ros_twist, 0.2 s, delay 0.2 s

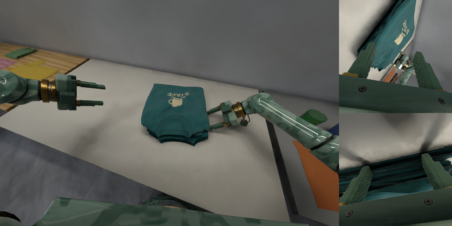R 505 -163 22, 0 76 -64, -100 1 1, 80. L 470 302 185, 49 -71 -51, 41 -33 85, 59. Base. Camera 165 6 488, 62 5 -78, 8 -100 0

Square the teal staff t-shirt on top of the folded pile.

right_twist: {linear: {x: -0.002, y: -0.071, z: 0.016}, angular: {x: -0.02, y: -0.01, z: -0.02}}
right_gripper: {position: 0.080}
left_twist: {linear: {x: 0.002, y: 0.000, z: 0.002}, angular: {x: 0.00, y: 0.00, z: 0.00}}
left_gripper: {position: 0.059}
cmd_vel: {linear: {x: 0.000, y: 0.000}, angular: {z: 0.00}}
